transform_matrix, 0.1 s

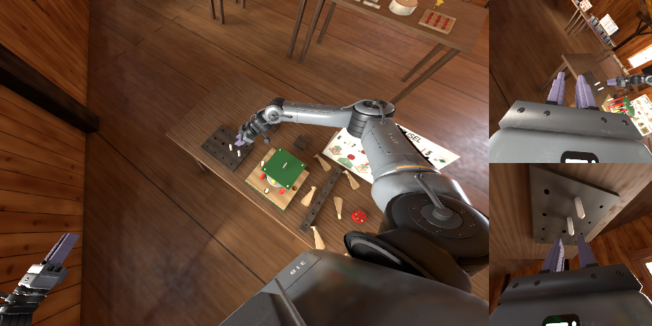R 561 -244 133, 34 38 -86, -72 70 2, 30. L 493 440 309, 73 -61 -31, -44 -76 48, 24. Base. Head -35 69. Camera 206 -32 873, 30 -21 -93, -57 -82 0
right matrix: -0.609 -0.716 0.341 0.561 -0.608 0.697 0.380 -0.244 -0.510 0.024 -0.860 0.133; gripper: 0.030
left matrix: 0.527 -0.440 0.728 0.493 0.211 -0.762 -0.613 0.440 0.824 0.476 -0.308 0.309; gripper: 0.024
base: 0.000 0.000 0.000
head: -0.611 1.200

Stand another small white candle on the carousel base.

right matrix: -0.590 -0.734 0.335 0.566 -0.636 0.679 0.368 -0.237 -0.497 0.004 -0.867 0.118
left matrix: 0.526 -0.438 0.729 0.495 0.211 -0.764 -0.610 0.442 0.824 0.475 -0.310 0.309
